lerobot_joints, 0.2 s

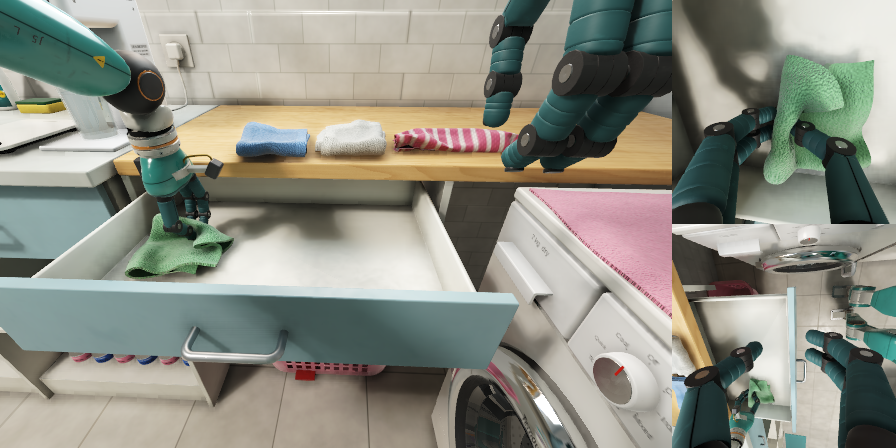R joints 97 60 -75 122 92 -84 -94, 391 -120 1015, 14 0 -99, -99 4 -14, 47, tips 0 -33 146, 12 32 147, -12 32 147. L joints 87 37 -110 47 -65 54 -160, 614 253 783, 11 0 -99, -99 4 -11, 8, tips 0 9 146, 12 -16 147, -12 -15 147. Torso joints 486. Base. Head 0 33. Camera 197 0 1063, 84 0 -54, 0 -100 0
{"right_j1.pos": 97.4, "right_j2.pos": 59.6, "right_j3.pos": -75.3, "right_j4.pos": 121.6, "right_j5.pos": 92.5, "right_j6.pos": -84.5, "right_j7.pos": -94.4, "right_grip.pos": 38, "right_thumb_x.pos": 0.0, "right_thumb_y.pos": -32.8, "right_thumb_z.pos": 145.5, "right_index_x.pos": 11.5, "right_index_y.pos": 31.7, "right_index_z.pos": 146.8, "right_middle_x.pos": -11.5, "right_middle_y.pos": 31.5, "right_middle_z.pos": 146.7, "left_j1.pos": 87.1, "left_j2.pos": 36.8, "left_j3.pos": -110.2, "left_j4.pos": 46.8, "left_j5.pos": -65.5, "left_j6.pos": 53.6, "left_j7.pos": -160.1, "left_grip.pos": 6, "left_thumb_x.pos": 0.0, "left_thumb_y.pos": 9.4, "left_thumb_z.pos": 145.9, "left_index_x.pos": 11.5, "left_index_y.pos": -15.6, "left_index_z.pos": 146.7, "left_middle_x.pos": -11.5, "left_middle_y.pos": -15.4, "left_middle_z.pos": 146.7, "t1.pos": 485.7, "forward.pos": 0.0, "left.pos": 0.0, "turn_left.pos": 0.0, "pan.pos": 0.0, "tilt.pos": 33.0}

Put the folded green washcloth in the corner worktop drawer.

{"right_j1.pos": 97.3, "right_j2.pos": 59.6, "right_j3.pos": -75.3, "right_j4.pos": 121.5, "right_j5.pos": 92.4, "right_j6.pos": -84.4, "right_j7.pos": -94.5, "right_grip.pos": 38, "right_thumb_x.pos": 0.0, "right_thumb_y.pos": -32.9, "right_thumb_z.pos": 145.5, "right_index_x.pos": 11.5, "right_index_y.pos": 31.7, "right_index_z.pos": 146.8, "right_middle_x.pos": -11.5, "right_middle_y.pos": 31.5, "right_middle_z.pos": 146.4, "left_j1.pos": 88.3, "left_j2.pos": 39.0, "left_j3.pos": -112.7, "left_j4.pos": 52.4, "left_j5.pos": -67.0, "left_j6.pos": 47.8, "left_j7.pos": -156.4, "left_grip.pos": 29, "left_thumb_x.pos": 0.0, "left_thumb_y.pos": 28.7, "left_thumb_z.pos": 145.3, "left_index_x.pos": 11.5, "left_index_y.pos": -27.3, "left_index_z.pos": 146.7, "left_middle_x.pos": -11.5, "left_middle_y.pos": -27.2, "left_middle_z.pos": 146.6, "t1.pos": 486.1, "forward.pos": -0.1, "left.pos": 0.0, "turn_left.pos": 0.0, "pan.pos": 0.0, "tilt.pos": 33.0}
